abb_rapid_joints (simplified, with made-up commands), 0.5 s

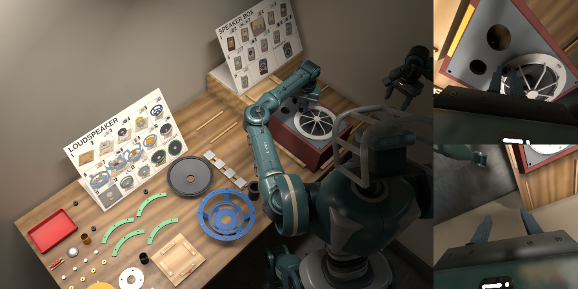R joints 121 55 -95 103 -68 107 -66, 413 -269 314, -1 -1 -100, 90 44 -1, 62. L joints 95 8 -92 62 96 -90 -153, 551 16 164, 0 -2 -100, -46 -89 2, 17. Torso joints 379. Base. Camera -495 493 1430, 58 -7 -81, -13 -99 0
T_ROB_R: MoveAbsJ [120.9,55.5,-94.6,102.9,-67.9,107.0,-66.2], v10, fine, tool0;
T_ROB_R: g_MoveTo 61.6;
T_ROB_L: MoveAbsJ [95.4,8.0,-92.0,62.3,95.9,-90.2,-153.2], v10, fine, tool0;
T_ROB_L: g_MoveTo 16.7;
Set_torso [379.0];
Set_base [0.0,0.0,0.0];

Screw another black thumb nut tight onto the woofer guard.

T_ROB_L: MoveAbsJ [95.6,8.1,-92.0,62.3,96.0,-90.4,-153.3], v10, fine, tool0;
T_ROB_L: g_MoveTo 31.7;
